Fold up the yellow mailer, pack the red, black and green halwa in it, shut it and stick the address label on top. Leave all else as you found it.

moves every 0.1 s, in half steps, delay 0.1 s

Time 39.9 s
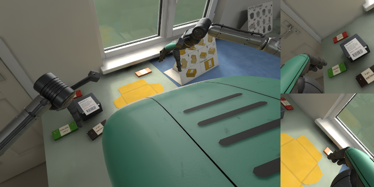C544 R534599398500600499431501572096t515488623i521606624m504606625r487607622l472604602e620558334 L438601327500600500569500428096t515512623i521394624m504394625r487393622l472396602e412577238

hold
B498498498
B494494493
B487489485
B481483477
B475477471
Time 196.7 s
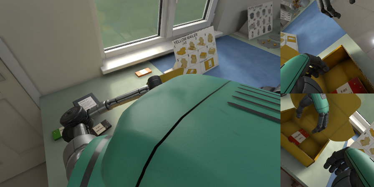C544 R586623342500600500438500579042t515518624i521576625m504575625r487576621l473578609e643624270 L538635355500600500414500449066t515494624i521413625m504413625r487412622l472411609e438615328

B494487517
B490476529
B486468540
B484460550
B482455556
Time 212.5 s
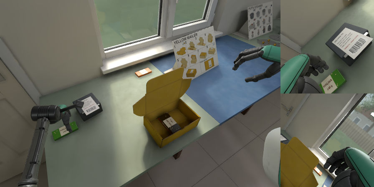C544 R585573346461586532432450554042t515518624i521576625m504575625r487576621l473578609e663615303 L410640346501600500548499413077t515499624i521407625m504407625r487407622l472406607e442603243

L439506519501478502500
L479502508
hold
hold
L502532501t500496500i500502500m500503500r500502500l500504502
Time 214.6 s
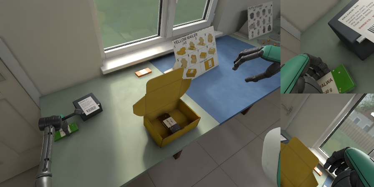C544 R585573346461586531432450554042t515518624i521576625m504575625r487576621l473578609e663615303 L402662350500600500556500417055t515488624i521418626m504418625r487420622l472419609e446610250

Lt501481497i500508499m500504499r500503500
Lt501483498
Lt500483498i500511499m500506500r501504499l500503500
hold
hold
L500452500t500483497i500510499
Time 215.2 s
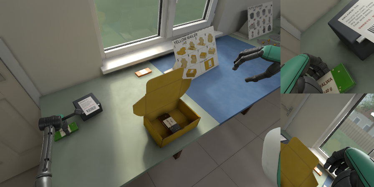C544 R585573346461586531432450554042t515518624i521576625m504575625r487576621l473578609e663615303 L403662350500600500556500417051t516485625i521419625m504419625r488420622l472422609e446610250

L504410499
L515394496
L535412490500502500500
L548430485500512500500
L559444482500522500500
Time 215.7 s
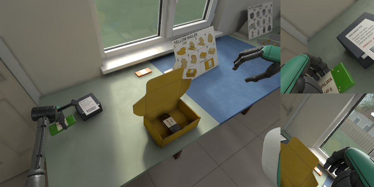C544 R585573346461586531432450554042t515518624i521576625m504575625r487576621l473578609e663615303 L407643348500600500555500417051t516485624i521419625m504418625r488421621l472422609e443604245

L575458477500530500500
L591472475499534498500
L602482472499536498500
L607490468499536498500
L609494468499536498500
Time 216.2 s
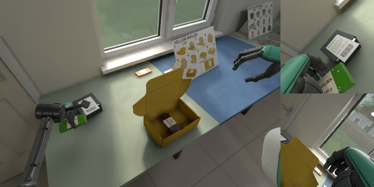C544 R585574346461586531432450554042t515518624i521576625m504575625r487576621l473578609e663615303 L429634342499600501530501405051t516485624i521419625m504418625r488422621l472422609e440599233

L611494467499536498500
L611492467498536499500
L611494467498536499500
L612494469499536498500
L611494467499536498500
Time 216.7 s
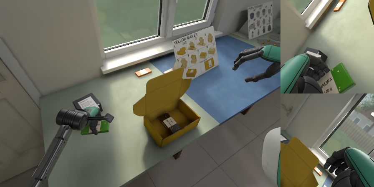C544 R585573346461586531432450554042t515518624i521576625m504575625r487576621l473578609e663615303 L457633334499600500499500400051t516485624i521419625m504418625r488422621l472422609e439594226

L611494467499536498500
L610494470499536498500e500498506
L610494476499536498500e501512520
Re494504502 L607494483499536498500
L605500496499536498500
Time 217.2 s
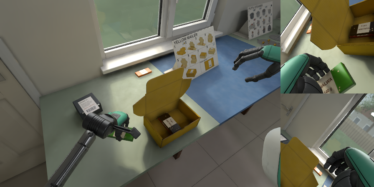C544 R585573346461586532432450554042t515518624i521576625m504575625r487576621l473578609e663615303 L485632326499600500468500405051t516485624i521419625m504418625r488422621l472422609e439596230

L598502510499536498500
L597504527499536498500
L594506539500536500500
L591508554500534500500e545544604
L588510563499534498500
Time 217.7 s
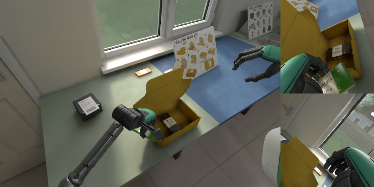C544 R585574346461587532432450554042t515518624i521576625m504575625r487576621l473578609e662616304 L511633332500600500439500421051t516485624i521419625m504418625r488422621l472422609e447611253

L586512570502534499500
L586514572502536499500m501506498r499501501
L586512572502536499500
L581510567501532498500
L551506544502520499500
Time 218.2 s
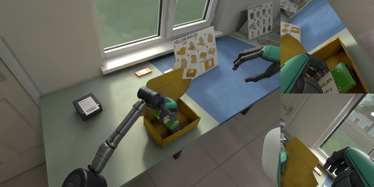C544 R585574346461587532432450554042t515518624i521576625m504575625r487576621l473578609e662616304 L534636350500600499417499444051t515485624i521419625m505419625r487422622l472422609e466615278

hold
hold
hold
hold
hold
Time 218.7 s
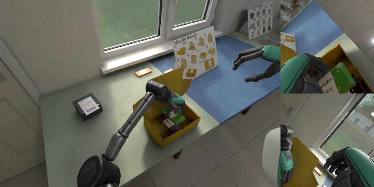C544 R585573346461586532432450554042t515518624i521576625m504575625r487576621l473578609e662616304 L538637354500600500414500449051t515485624i521419625m505419625r487422622l472422609e468615280

L501500502r500502500
hold
hold
L500498500
hold
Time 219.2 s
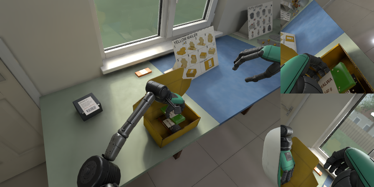C544 R585574346461586531432450554042t515518624i521576625m504575625r487576621l473578609e662616304 L538637354500600500414500449051t515485624i521419625m505419625r487423622l472422609e468615280

hold
L500540500
L500580500
L498586499
L498558501
L500530500
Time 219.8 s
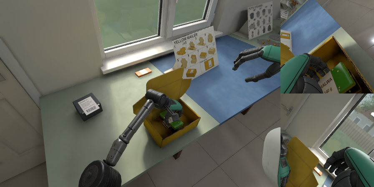C544 R585574346461586531432450554042t515518624i521576625m504575625r487576621l473578609e662616304 L538651354500600500414500449051t515485624i521419625m505419625r487423622l472422609e469621277

Lr501503499l500501500
Lt501489499i499506500m499503500
Lt501493499i500504500m499502500r501502499
L498514499t500494499i500503500r500501500
L498512499t500497500i500501500m501500500r499500500
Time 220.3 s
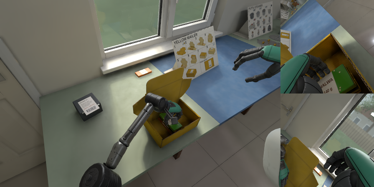C544 R585574346461586532432450554042t515518624i521576625m504575625r487576621l473578609e662616303 L538652355501600501414501449050t515485624i521420625m504421624r488424621l472423609e469622276

L498510499t500499500i500499500m501499500r500499500l500499500
L498506499t501500500i500499500m501498500r500498500l500498500
L498498499t500501500i500499500m500497500r500496501l500497500
L499468498t500501500i500498500m500497500r500496501l500496500e496480509
L500434500t500506500i500495500m500494501r500491501l500492500
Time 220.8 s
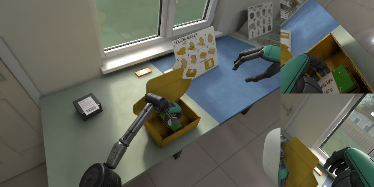C544 R585574346461586531432450554042t515518624i521576625m504575625r487576621l473578609e662616304 L538652354500600501414500449054t515487624i521418625m505418624r487422622l472421609e468620277

L500412500t500507500i500495500m499495501r500491500l501493500
L501418498t500505500m499497501
L499448498
L500480500
hold
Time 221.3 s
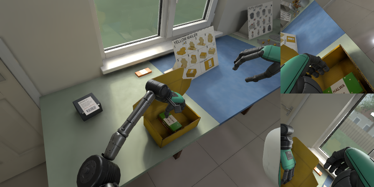C544 R585573346461586531432450554042t515518624i521576625m504575625r487576621l473578609e662616304 L538635354500600500414500449065t515493624i521413625m504413625r487412622l473413609e468614280

hold
B500499501
B500493507
B499481516
B499467527
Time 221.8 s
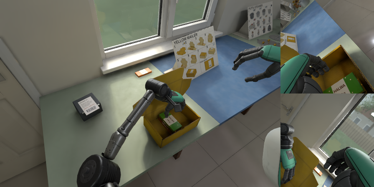C544 R584573347461587531431450553042t515518624i521576625m504575625r487576621l473578609e664616306 L537635354500600500415500448065t515493624i521413625m504413625r487412622l473413609e471614279

B499456536
B500449542
B500447545
B500449544
B500455539
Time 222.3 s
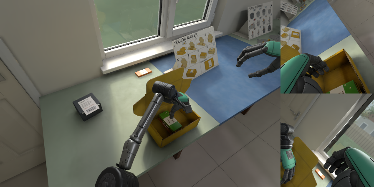C544 R592573353456586525425450543042t515518624i521576625m504575625r487576621l473578609e675616325 L544635354499600500423500437065t515493624i521413625m504413625r487412622l473413609e488614269

B499464531
B499476520
hold
hold
hold
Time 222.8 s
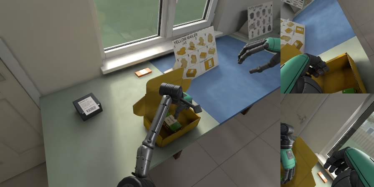C544 R595574357454586522422450537042t515518624i521576625m504575625r487576621l473578609e679616333 L547635354499600500428499431065t515493624i521413625m504413625r487412622l473413609e495614266

hold
hold
hold
hold
hold
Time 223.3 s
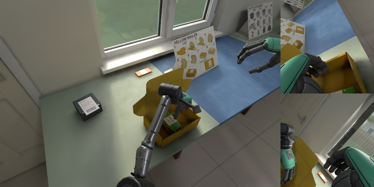C544 R594573357455586522422450537042t515518624i521576625m504575625r487576621l473578609e679616333 L546635354499600500428500431065t515493624i521413625m504413625r487412622l473413609e495614266

hold
Le516524504
Le531546508
Le542554511
Le545550513
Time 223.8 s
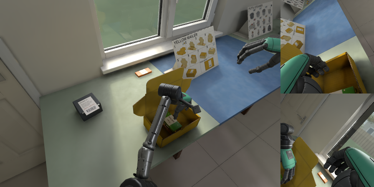C544 R594574357455586522422450537042t515518624i521576625m504575625r487576621l473578609e679616333 L546635354500600500428500431065t515493624i521413625m504413625r487412622l473413609e500621268

Le549546511
Le544540511
hold
hold
hold
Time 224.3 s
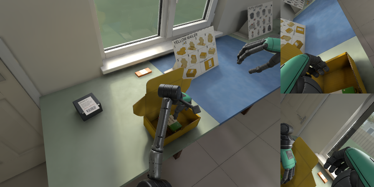C544 R594574357455586522422450537042t515518624i521576625m504575625r487576621l473578609e678616333 L546635354500600500428500431065t515493624i521413625m504413625r487412622l473413609e508629270

hold
hold
Rt500494500i500505500m500506500r500505500l500505500 L484492480497488490500t500505500i500496500m500495500r500496500l500494499
Rt500489500i500511500m500512500r500511500l500511500 L466484460495476481500t500510500i500490500m500490500r500491500l499490497
Rt500484500i500516500m500516500r500515500l500512499 L457480450494470477500t500514500i500485500m500485500r500486500l499487495
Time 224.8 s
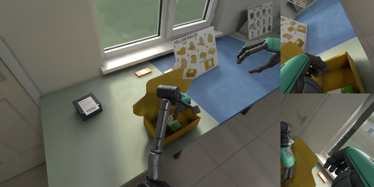C544 R594574357455586522422450537051t515514624i521580625m504580625r487580622l473583609e678616333 L543633350506600499434503425073t515497625i521409625m504409625r487408622l473407608e506631265

Rt500482500i500516500m500518500r500518500l500512497 L459480449494468477500t500515498m500485500r500485500l499488494
Rt500484500i500516500m500518500r500515500l500512496 L460480451494468477500
Rt500484498i500512500m500515500r500513500l500512495 L460482451491470475500i500496499e491524451
L460480451491470475500
Ri500505499r500506500l499506497 L459482449492470477500
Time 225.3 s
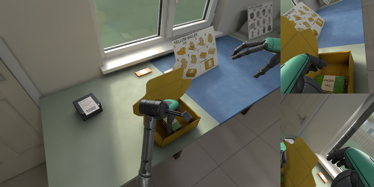C544 R594574357455586522422450537096t515490623i521603625m504605625r487603622l473602604e679616333 L533628337529596498459510409096t515512623i521395624m504394625r487393622l472397603e502637252

L461482449494470477500
L461482449493470475500
Rr500501500 L461480450491470475500
L460480451492470477500
L460482451492470477500
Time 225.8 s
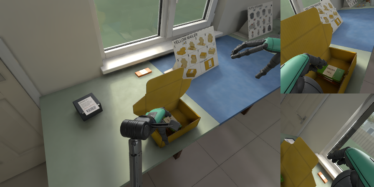C544 R594574357455586522422450537096t515487623i521605624m504606625r487607622l472605602e678616333 L523623324549587504489511401096t515512623i521394624m504394625r487393622l472397603e501641238

R494498500500502500500 L461482449494472477500
R456498500500508500500 L463482448494472477500
R417498500500514500500 L464484452493470475500
R395498502500518500500 L467486461491470475500e517516472
R391496503500518500500 L473490470493470475500
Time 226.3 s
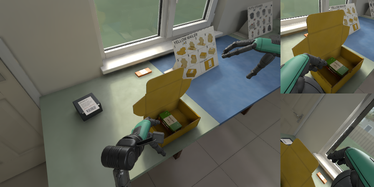C544 R580573357457587525425450544096t515487623i521606624m504606625r487607622l472605602e670611338 L514618312564575515518504402096t515512623i521394624m504394625r487393622l472397603e504645226

R393496502502520501500 L485492483501474475500
R394496500502520501500 L495496497510476475500
R394496500502520501500 L506502513513476473500
R393498504500518500500 L515506523516478475500
R395498510500518500500 L519508530518478474500
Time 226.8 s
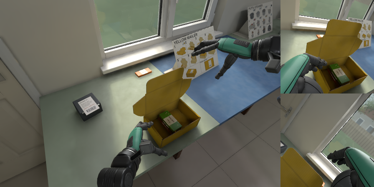C544 R552573358462587532433451556096t515487623i521606624m504606625r487607622l472605602e646603343 L513617313574557536540504409096t515512623i521394624m504394625r487393622l472397603e516653223

R397498518501516502500 L521508532517476472500
R400500528502510501500 L522508533517476472500
R404502537502504501500e442466491 L522508535518476474500e571522487
R406502544e452456490 L524510535518476474500e556514470
R410502552e449462487 L524510535518476474500e542506457
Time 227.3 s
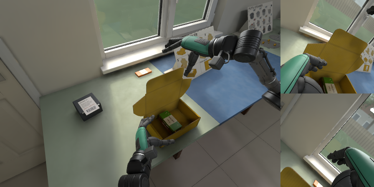C544 R527573366465587534437451561096t515487623i521606624m504606625r487607622l472605602e628594341 L519618323575531559560506420096t515512623i521394624m504394625r487393622l472397603e533659220

R412506551e440472479 L522510535517478472500e534502459
R416510548e439476473 L523508537519478472500e533502468
R426524539 L520508544519476472500e531504483
R437540528 L519506553516476475500e524506504
R453562511e483508490 L515498569510486485500e488502532
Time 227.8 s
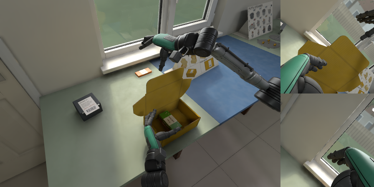C544 R506578377465587534437451561096t515487623i521606624m504606625r487607622l472605602e613589334 L524619335565503576576501435096t515512623i521394624m504394625r487393622l472397603e541660214

R468574496e499518498 L511490578e456496550
R484554494 L505492555e461496538
Le486498516
hold
hold
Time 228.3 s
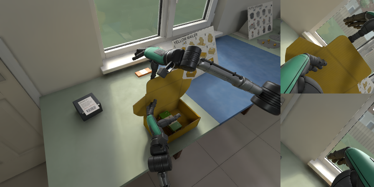C544 R502588376464587535438450560096t515487623i521606624m504606625r487607622l472605602e613591334 L525618346564500577577500436096t515512623i521394624m504394625r487393622l472397603e534660221

R500500500
hold
hold
hold
hold
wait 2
